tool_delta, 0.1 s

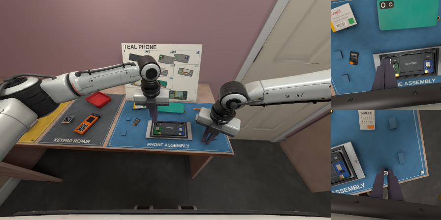R 180 454 227, 0 100 0, 89 0 -46, 10. L -51 424 319, 0 100 0, 100 0 -3, 0. Base. Head 0 48. Camera 471, 0 74 67, 100 0 0

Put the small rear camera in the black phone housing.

R499486486500500497498 L526469493500500497535 B500500500
